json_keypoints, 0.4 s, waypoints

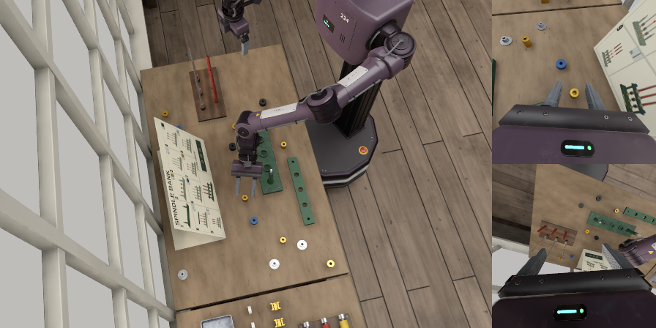R 464 -141 434, 0 0 -100, 0 100 0, 110. L 676 220 70, 46 54 -71, 77 -64 0, 45. Base. Camera 988 746 1744, -21 -34 -92, -83 56 -2
{"right": {"points": [464.3, -140.6, 553.9, 464.2, -205.7, 433.9, 464.2, -75.7, 433.9]}, "left": {"points": [621.5, 154.9, 155.1, 700.9, 199.2, 70.4, 651.4, 240.7, 70.3]}, "base": [0.0, 0.0, 0.000]}

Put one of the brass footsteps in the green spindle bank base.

{"right": {"points": [463.8, -141.0, 553.9, 463.6, -206.1, 433.9, 463.7, -76.1, 433.8]}, "left": {"points": [625.5, 155.0, 139.0, 705.0, 198.8, 54.1, 656.0, 240.6, 54.3]}}
